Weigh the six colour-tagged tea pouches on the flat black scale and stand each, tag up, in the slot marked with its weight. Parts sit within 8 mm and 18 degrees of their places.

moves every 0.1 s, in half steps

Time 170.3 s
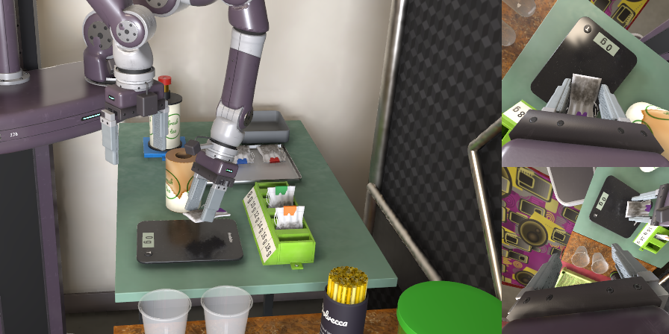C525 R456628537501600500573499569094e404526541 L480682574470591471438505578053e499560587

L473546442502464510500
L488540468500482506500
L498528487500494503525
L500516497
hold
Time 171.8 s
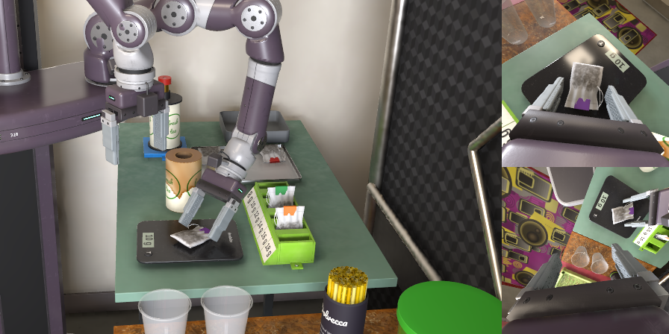C525 R456628538501600500573499569094e404526541 L481688571454572448426500567078e509577598

L505502504
L503502500497500503500
hold
hold
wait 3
L501504496
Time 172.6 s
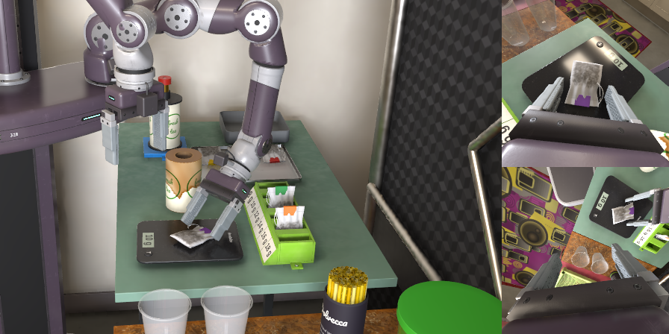C525 R456628538501600500573499569094e404526541 L482688572451568446426500567078e510579601

hold
hold
hold
L498506496
L497510495500502500475
hold
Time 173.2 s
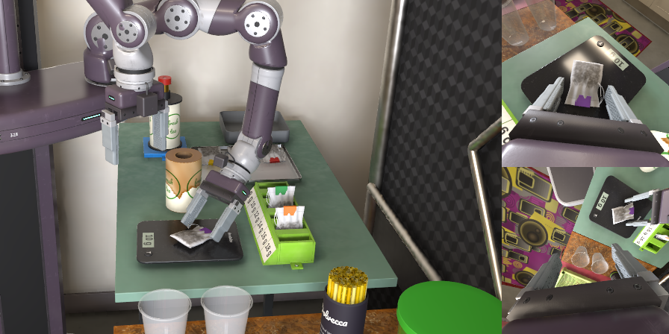C525 R456628538501600500573499569094e404526541 L482689572451568446426500567064e510580601

hold
hold
hold
hold
L498490496
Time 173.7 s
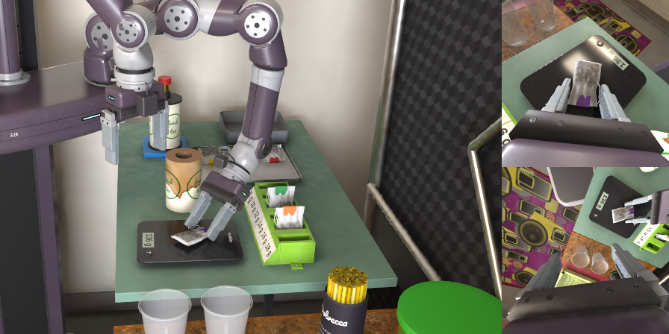C525 R456628538501600500573499569094e404526541 L482689572451568446426500567054e510580600

L501476498502500501500
L512460510513496503500
L523450525526492504500
L533456539540488503500
L540468548548486502500
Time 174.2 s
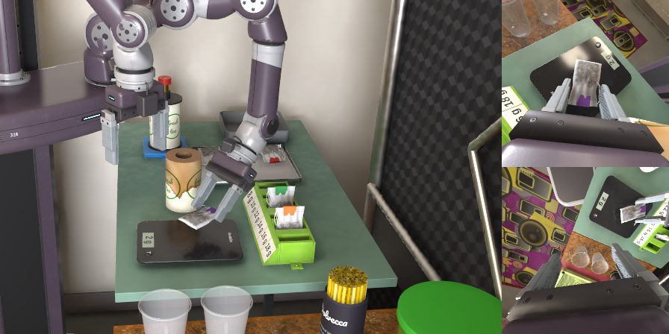C525 R456628538501600500573500569094e404526541 L485680576452574453424491564054e507566601

L542474552551484499500
L541476554551482496500
L540478555549482492500
L540478555548482491500
L541480554546480489500
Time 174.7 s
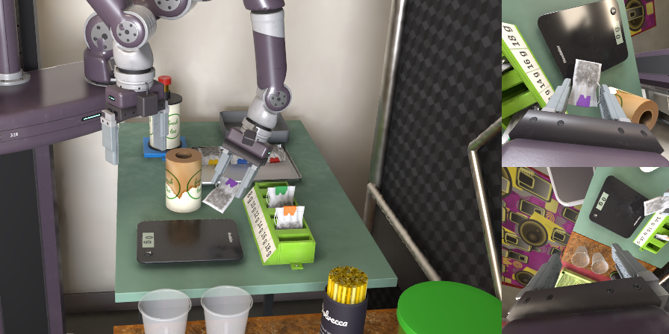C525 R456628538501600500573499569094e404526541 L497672593460591485413468539054e501552601

L541482554546480487500
L540482555546480484500
L541482554544480483500
L546484550542480478500
L552486544542478476500
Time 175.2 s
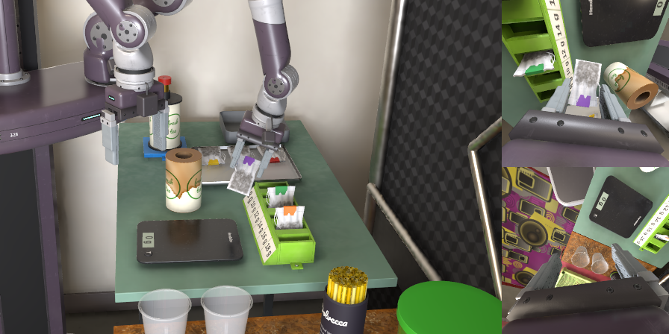C525 R456628538501600500573499569094e404526541 L508667608474595516404472509054e497547600

L560492531540476471500
L569498518539478467500
L564506508533482471500
L551512499522486477500
L531512498515492486500
